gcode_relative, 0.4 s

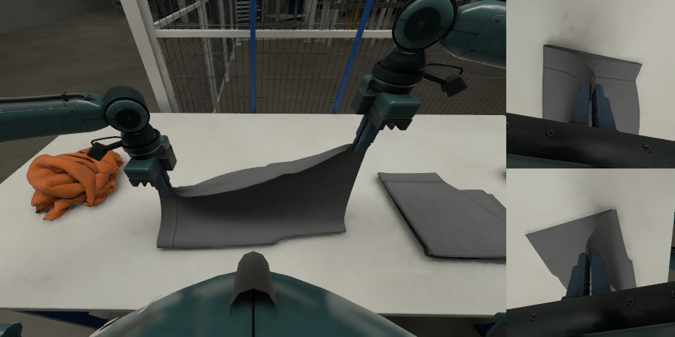R 433 -222 1038, 1 1 -100, -100 1 -1, 5. L 410 212 921, -1 0 -100, 100 -1 -1, 6. Base. Head 0 45. Camera 111 0 1290, 71 0 -71, 0 -100 0

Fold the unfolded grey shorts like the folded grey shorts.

T1 G91 G1 X30.3 Y2.0 Z-15.9 A0.0 B0.0 C0.0 S0.0
T2 G91 G1 X9.7 Y0.6 Z-7.1 A0.0 B0.0 C0.0 S3.7
